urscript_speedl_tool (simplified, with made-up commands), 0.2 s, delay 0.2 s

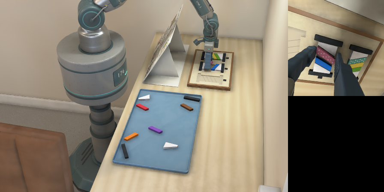R 295 1167 1738, 3 99 11, 23 -11 97, 55. Base. Camera 1992, -3 63 78, 100 5 0

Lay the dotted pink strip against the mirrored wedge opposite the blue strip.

speedl(in_tool([0.001, 0.001, 0.023, 0.00, 0.00, 0.00]), a=5)
rq_move(104)
set_base([0.000, 0.000, 0.00])
